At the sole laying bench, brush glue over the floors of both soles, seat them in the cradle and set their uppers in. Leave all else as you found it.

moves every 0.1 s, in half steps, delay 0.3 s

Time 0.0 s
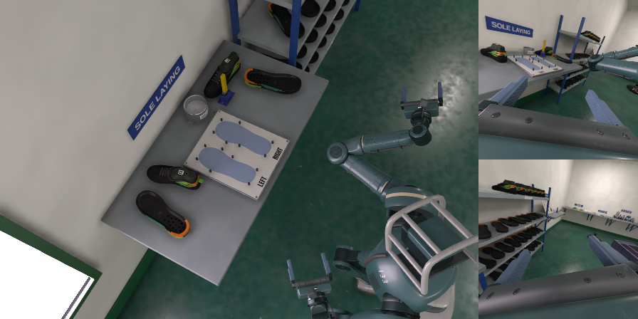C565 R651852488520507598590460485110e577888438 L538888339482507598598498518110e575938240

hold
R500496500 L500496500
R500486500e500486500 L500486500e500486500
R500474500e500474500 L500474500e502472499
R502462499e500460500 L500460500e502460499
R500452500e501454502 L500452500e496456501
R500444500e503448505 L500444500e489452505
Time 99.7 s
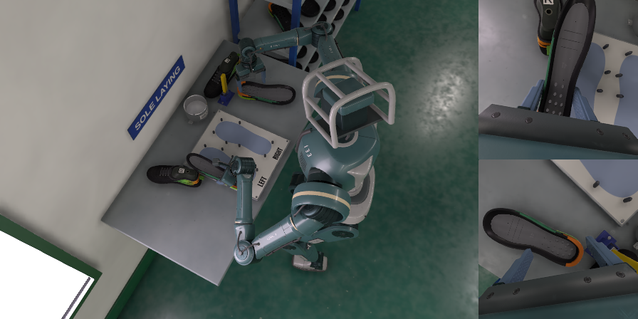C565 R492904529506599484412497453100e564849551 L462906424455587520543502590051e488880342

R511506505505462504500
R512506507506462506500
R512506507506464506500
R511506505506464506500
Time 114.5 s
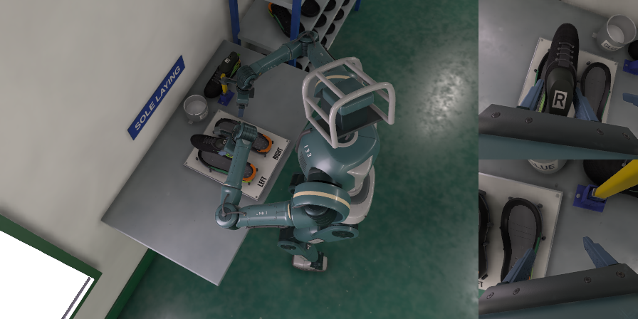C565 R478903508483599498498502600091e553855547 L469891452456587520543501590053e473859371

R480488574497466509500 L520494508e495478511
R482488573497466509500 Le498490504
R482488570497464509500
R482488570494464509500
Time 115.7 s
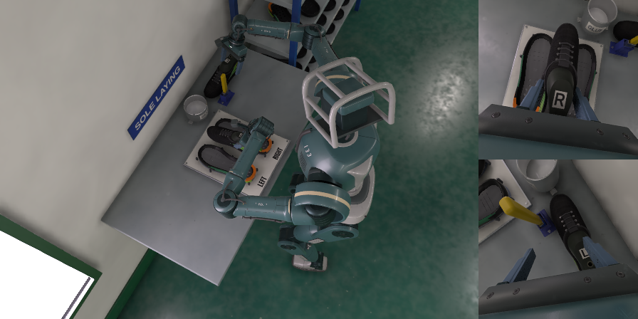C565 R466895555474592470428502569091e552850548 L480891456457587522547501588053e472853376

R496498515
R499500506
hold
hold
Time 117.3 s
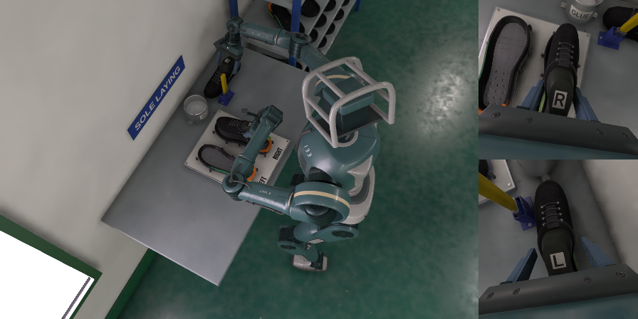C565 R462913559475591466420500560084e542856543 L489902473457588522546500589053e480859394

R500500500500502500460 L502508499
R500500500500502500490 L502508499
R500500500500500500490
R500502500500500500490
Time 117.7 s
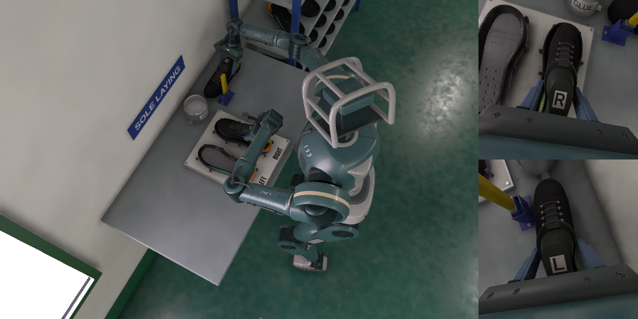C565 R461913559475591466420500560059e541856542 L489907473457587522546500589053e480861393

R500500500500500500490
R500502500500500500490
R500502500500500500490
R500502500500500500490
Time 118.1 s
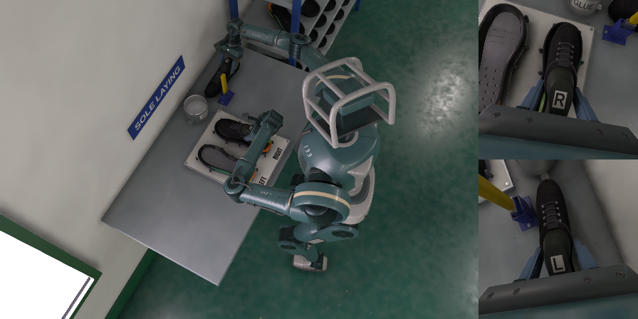C565 R461913559474591466420500560054e542856543 L490908473456587523546500589053e480861393

hold
hold
R500482500 L497506499497500499529
R500462500 L497504499
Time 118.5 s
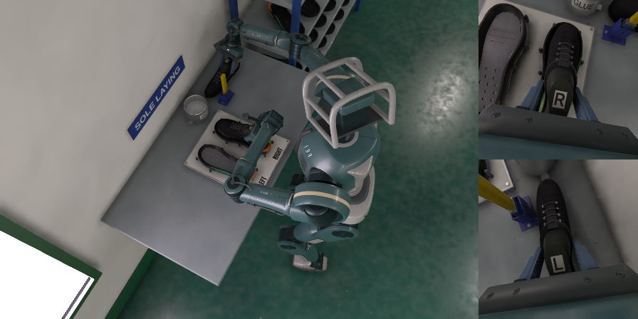C565 R461913559474591466420500561053e542856543 L490908473456587523546500589053e480861393

R497446502
R500446500 L502498499
R500464500
R500484500
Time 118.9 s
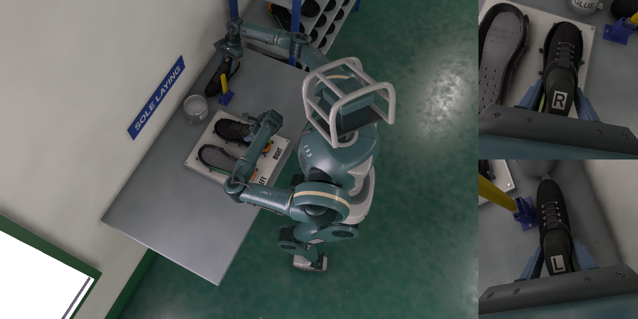C565 R462909559475591467420500560053e543854544 L489908473457588522546501589067e480861394

hold
hold
hold
hold
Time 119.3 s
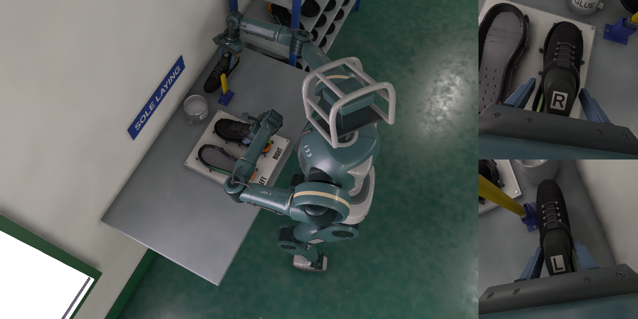C565 R462903559475591467420500560053e543853544 L489908473457588521546501589082e480861394

R500474500 L502480499
R500448500 L503460498
R498414497 L506436494
R496398491498502501500 L502422484e482448498
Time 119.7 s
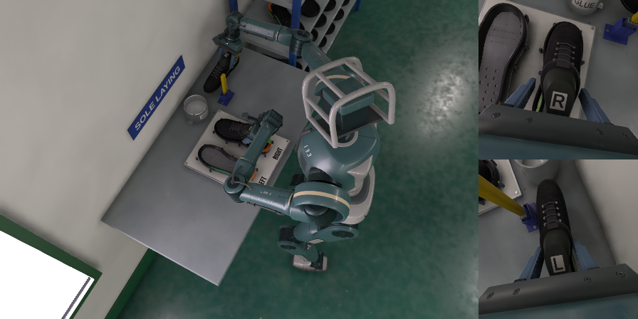C565 R461903559475591466420500560053e543852544 L489908473457588521546501589082e480861394

R485394474498510501500 L487424460501500502500e468434471
R475402456500516500500 L472438434502500503500
R465412437500520500500 L460456416502500503500
R459420426499524503500 L454466410502500503500
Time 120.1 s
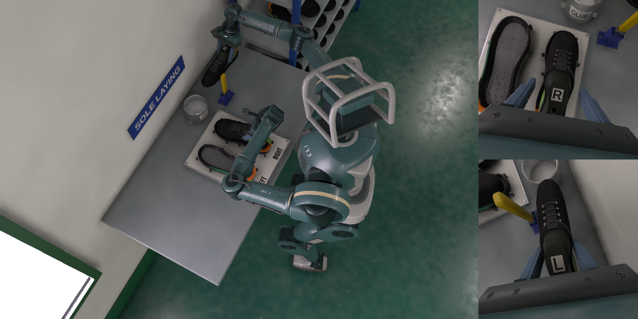C565 R460883557474591467422500563053e543846546 L489892470456587522546501589082e476851392

R459430422499528503500 L452474407502500503500
R461438418498528501500 L453482406502500503500
R463446407498532501500 L451488403501500504500
R468458403500534500500 L449492404501500504500
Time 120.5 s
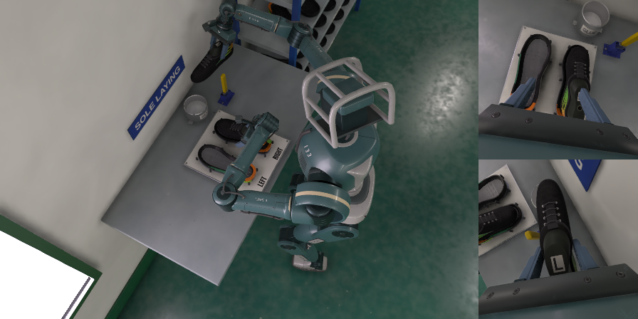C565 R453867543468591473434499575053e540842545 L480885451454586524546500589082e470847372

R476472400500536500500 L449496404502502506500
R484486398498538501500 L452500404
R494500398499538503500 L452502404502500503500
R501510398499538503500 L451502403503500505500
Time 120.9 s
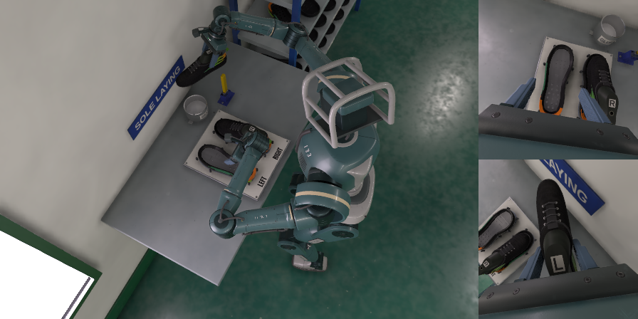C565 R446858526464591480451499587053e534840542 L471883434452584525546500589082e472846346

R512522400498538501500 L449504404
R522528401498538501500 L450504401501500504500
R531534407498538501500 L449502404502500506500
R539536408498538501500 L452502404503500505500
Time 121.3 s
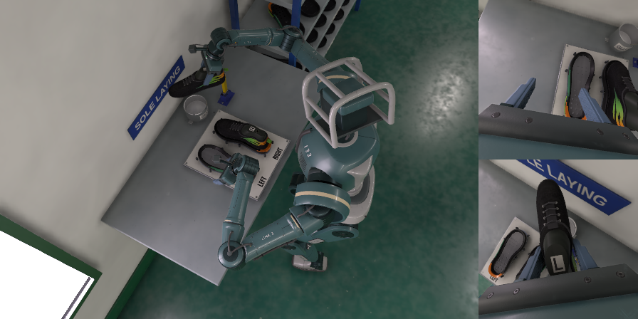C565 R446860501459591492480499598053e529842539 L459883411450582527547500588082e483845321

R548538410497538499500 L454500410502500503500
R556534411498536501500 L461498420502500503500
R564530416498536501500e465504466 L468498439
R569524420498534501500e463476467 L479498459501500502500
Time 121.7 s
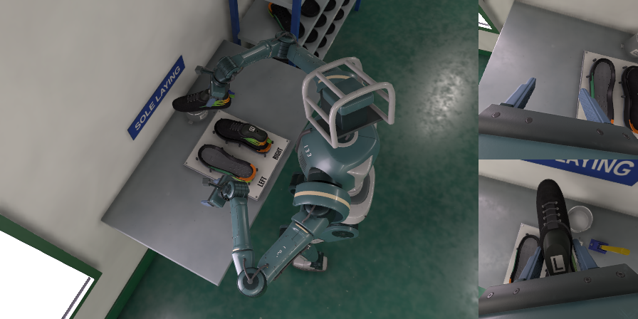C565 R454868482458591503507500600053e523846533 L449884392447580529548500588082e499842303

R574520423500534500500e460458466 L488500479
R576520427500534500500e456450457
R566532441498528501500e464456457
R548546457498520501500e475472471
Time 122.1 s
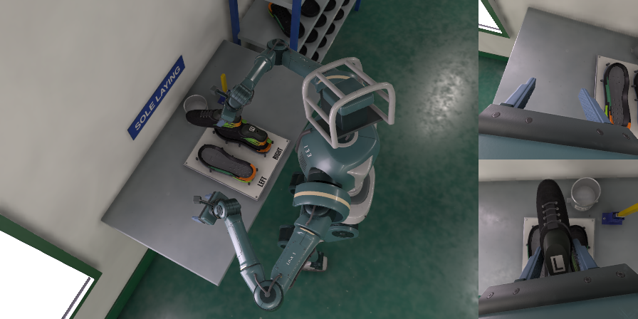C565 R466874467460591512529500596053e515843526 L444884382447579530548500588082e506840298

R528550476e486476483
R510540490500504500500e492480488
R502520499e499488498
R500504500
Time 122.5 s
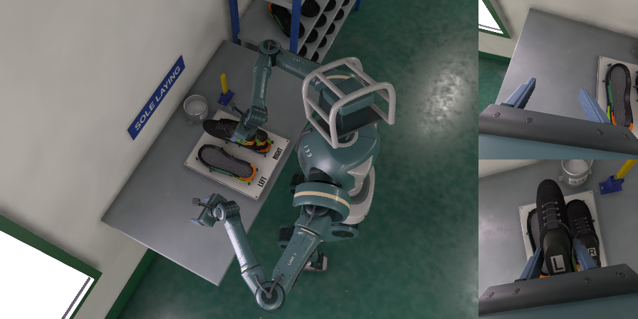C565 R479882456463591519546500589053e510836520 L444884382446579529548500588082e506840298

hold
hold
R494504487500502500500
R486512473
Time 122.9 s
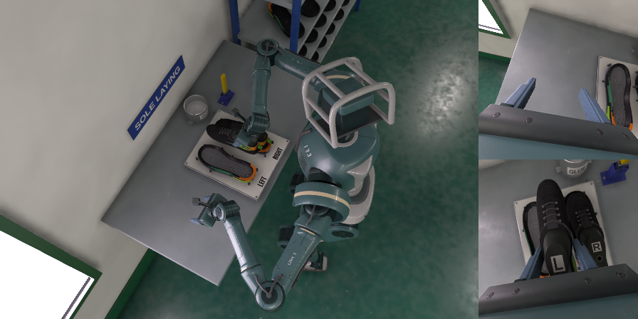C565 R479887455463591519546500589053e509835519 L444884382446579529548500588082e506840298

R478520457501504502500
R471526447
R470534441498502501500
R473538446498502501500
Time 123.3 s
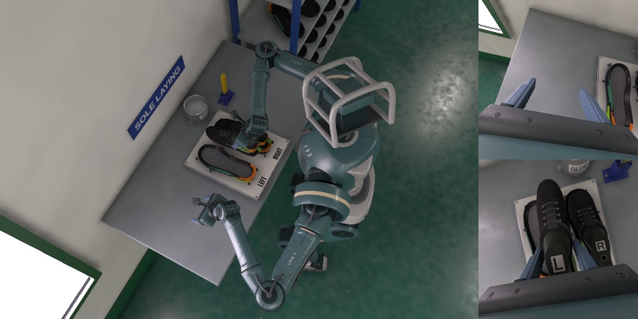C565 R477889452464591520548500588053e506837514 L444884382447579529548500588082e506840298

R483540464
R490538482
R497540495
R502538499500502500500
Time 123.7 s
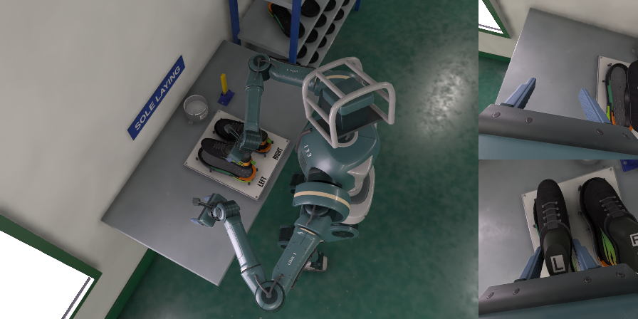C565 R471898440464591520550500587053e501842503 L444884382447579529548500588082e506840298

R503532501
R502520499
R500510500
hold
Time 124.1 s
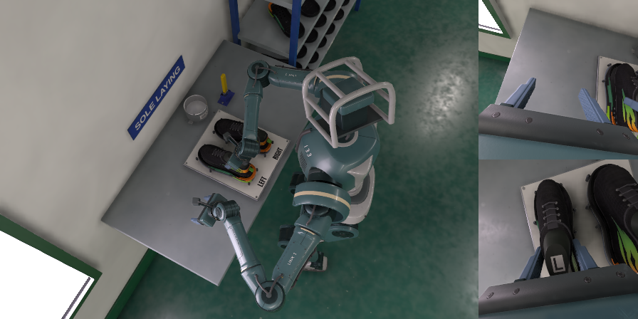C565 R471905439464591520550500586053e502846502 L444884382447579529548500588082e506840298

hold
L500500500
R498508501500500500529
hold
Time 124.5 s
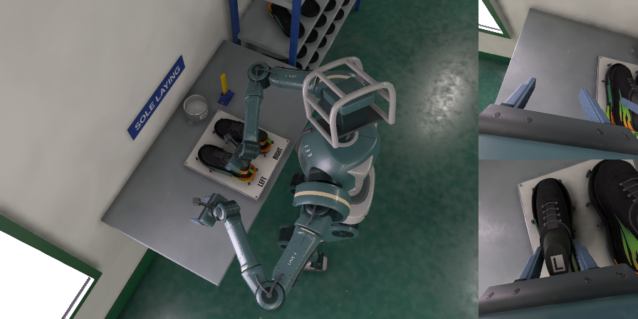C565 R471906439464591520550501586053e502847502 L444884382446579529548500588082e506840298

R498506501
R500498500
hold
hold
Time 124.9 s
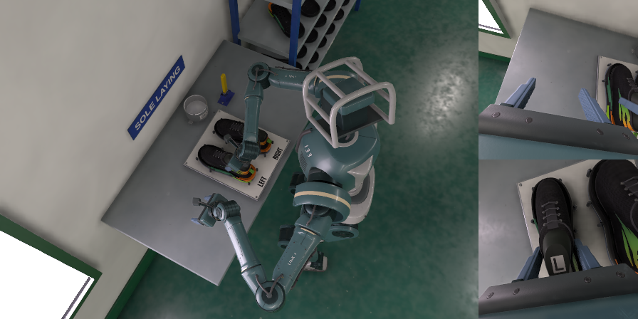C565 R470907439464591520550501586068e502847502 L444884382447579529548500588082e506840298

R501498502
hold
hold
R502482499
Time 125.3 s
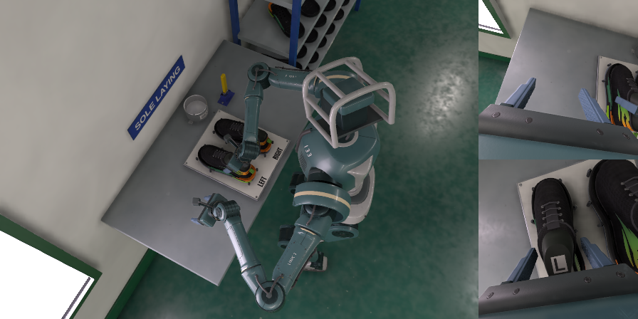C565 R470907439464591520550501586082e502847502 L444884382446579529548500588082e506840298

R503460498
R506436498e495458503
R514422503e498452511
R529418521e506450527
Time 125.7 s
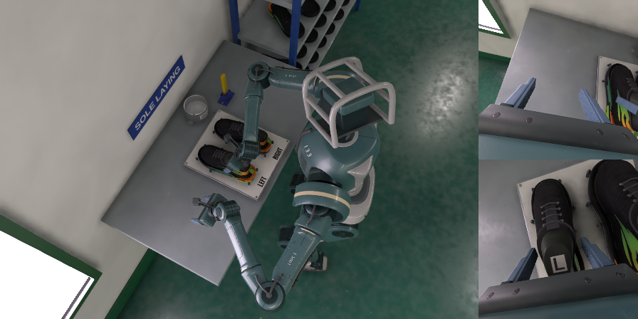C565 R471904439464591520550501586082e501845502 L444884382446579529548500588082e506840298

R548424542e518436544 Le500502500
R558436557e528436559
R563440564e538428564
R561450562e543442563
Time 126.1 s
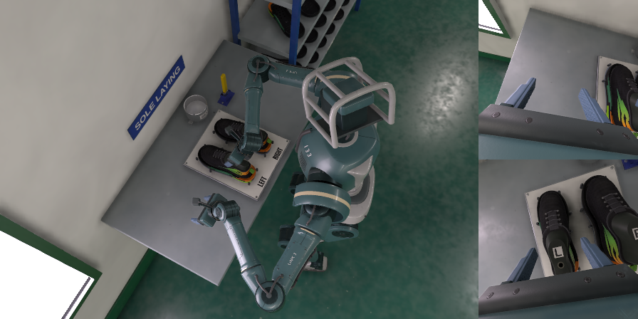C565 R475889442464591520550501587082e503834507 L444884382447579529548500588082e506840298

R556458554e541458554
R542468541
R529478529
R515488514
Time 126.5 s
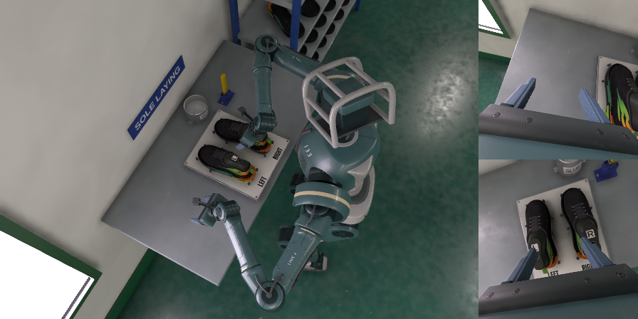C565 R488877455463591520550501587082e511822520 L444884382446579530548500588082e506840298

hold
hold
hold
hold
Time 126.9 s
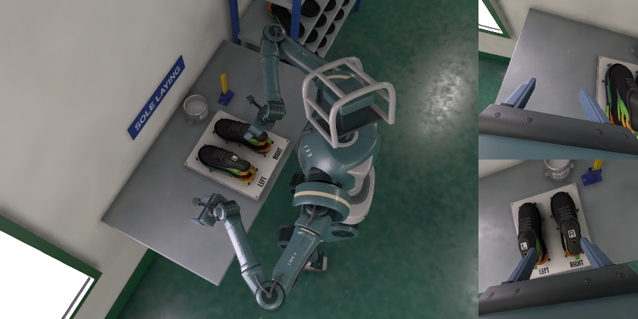C565 R493873460463591520550501587082e514820524 L444884382446579529548500588082e506840298

hold
hold
hold
hold
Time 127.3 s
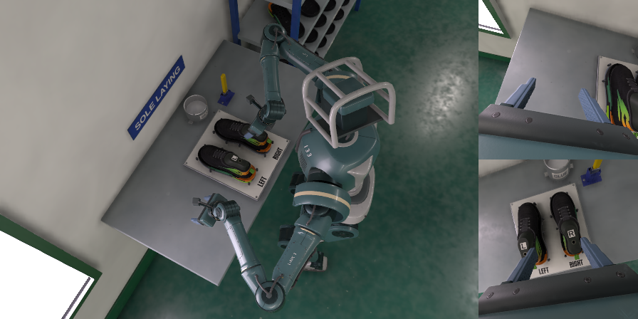C565 R493873460464591521550500587082e514820524 L444884382446579529548500588082e506840298

hold
hold
hold
hold
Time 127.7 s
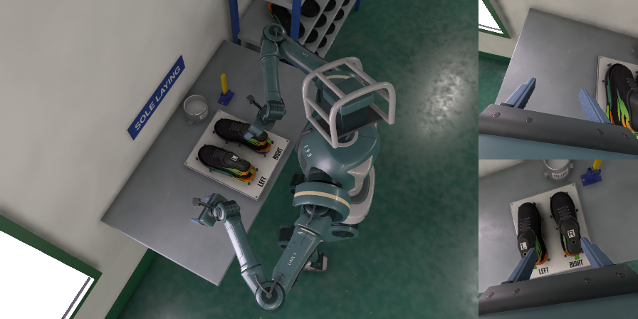C565 R493873460464591521550500587082e514820524 L444884382446579529548500588082e506840298

hold
hold
hold
hold
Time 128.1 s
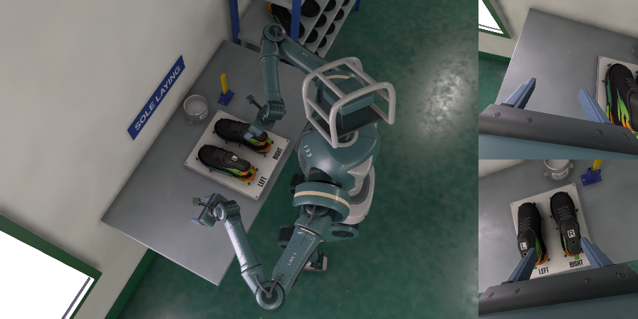C565 R493873460464591521550500587082e514820524 L444884382446579529548500588082e506840298

hold
hold
hold
hold
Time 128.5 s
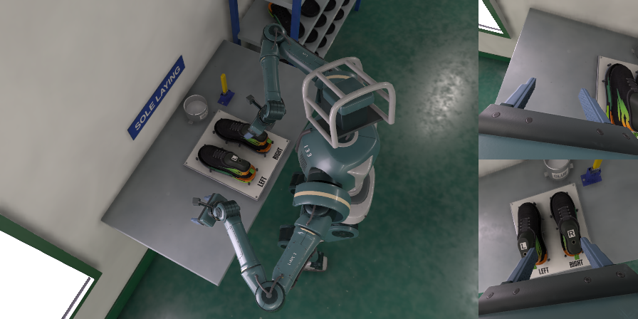C565 R493873460464591521550500587082e514820524 L444884382446579529548500588082e506840298

done
